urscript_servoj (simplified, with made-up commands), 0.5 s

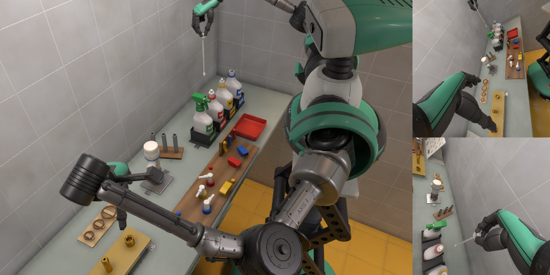R joints 99 81 -73 93 104 -77 -17, 472 -402 1281, 3 1 -100, 86 50 3, 3, tips 15 38 125, 24 58 126, 6 55 125, -10 42 57, -22 42 52. L joints 71 71 -38 77 110 -103 -57, 438 422 1259, 0 0 -100, -35 94 0, 96, tips 15 12 123, 21 -106 124, 4 -106 125, -13 -107 122, -28 -104 102. Torso joints 391. Base. Camera 156 784 1823, 19 -72 -67, -97 -24 -2
right: servoj([1.7244, 1.4143, -1.2768, 1.6188, 1.8081, -1.3483, -0.2891])
right: rq_move(247)
right: set_thumb([0.015, 0.038, 0.125])
right: set_index([0.024, 0.058, 0.126])
right: set_middle([0.006, 0.055, 0.125])
right: set_ring([-0.010, 0.042, 0.057])
right: set_little([-0.022, 0.042, 0.052])
left: servoj([1.2310, 1.2406, -0.6687, 1.3481, 1.9229, -1.7932, -1.0018])
left: rq_move(0)
left: set_thumb([0.015, 0.012, 0.123])
left: set_index([0.021, -0.106, 0.124])
left: set_middle([0.004, -0.106, 0.125])
left: set_ring([-0.013, -0.107, 0.122])
left: set_little([-0.028, -0.104, 0.102])
set_torso([0.391])
set_base([0.000, 0.000, 0.0000])

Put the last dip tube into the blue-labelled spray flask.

right: servoj([1.6586, 1.6066, -1.2500, 1.4932, 1.9269, -1.3998, -0.6027])
right: rq_move(255)
right: set_thumb([0.017, 0.047, 0.122])
right: set_index([0.023, 0.053, 0.124])
right: set_middle([0.006, 0.053, 0.123])
right: set_little([-0.021, 0.042, 0.052])
